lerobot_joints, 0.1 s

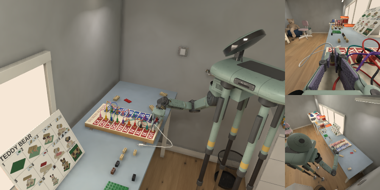R joints 33 49 -90 127 -76 52 -45, 387 414 845, -55 80 -25, 83 56 1, 11. Torso joints 597. Base. Camera -531 1322 1749, 67 -57 -47, -62 -78 7
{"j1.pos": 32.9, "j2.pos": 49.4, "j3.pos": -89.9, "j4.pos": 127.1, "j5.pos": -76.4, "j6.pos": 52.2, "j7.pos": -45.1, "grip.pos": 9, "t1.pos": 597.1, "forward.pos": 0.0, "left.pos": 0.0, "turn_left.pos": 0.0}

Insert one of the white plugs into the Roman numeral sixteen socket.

{"j1.pos": 32.2, "j2.pos": 49.9, "j3.pos": -90.9, "j4.pos": 126.4, "j5.pos": -77.5, "j6.pos": 52.5, "j7.pos": -44.7, "grip.pos": 0, "t1.pos": 596.2, "forward.pos": 0.0, "left.pos": 0.2, "turn_left.pos": 0.0}
